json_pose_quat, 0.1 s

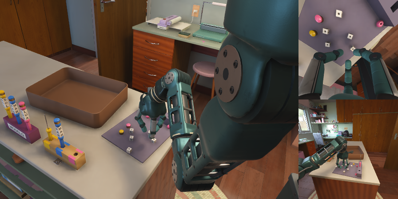R 286 -345 66, 0 1 -100, -99 15 0, 30, tips 0 -24 153, 21 12 153, -19 11 153. Base. Camera 158 244 614, 20 -80 -56, -96 -28 6
{"arm": {"position": [0.286, -0.345, 0.066], "rotation": [0.004, -0.653, 0.757, 0.002], "gripper": 0.030, "thumb": [0.000, -0.024, 0.153], "index": [0.021, 0.012, 0.153], "middle": [-0.019, 0.011, 0.153]}, "base": [0.000, 0.000, 0.000]}

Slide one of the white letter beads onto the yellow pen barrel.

{"arm": {"position": [0.273, -0.352, 0.049], "rotation": [-0.002, -0.645, 0.764, 0.000], "thumb": [0.000, -0.023, 0.153], "middle": [-0.019, 0.011, 0.152]}}
